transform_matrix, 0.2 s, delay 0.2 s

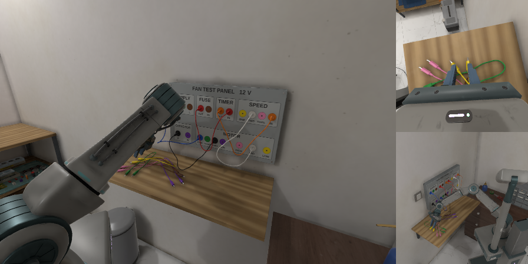R 325 599 50, -27 42 -87, 85 53 -1, 26. Base. Camera 212 -313 487, 42 84 -34, 90 -44 2
matrix: -0.457 0.847 -0.272 0.325 0.735 0.532 0.421 0.599 0.502 -0.008 -0.865 0.050; gripper: 0.026
base: 0.000 0.000 0.000

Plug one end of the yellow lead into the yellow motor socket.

matrix: -0.453 0.850 -0.268 0.339 0.737 0.526 0.425 0.609 0.502 -0.005 -0.865 0.047
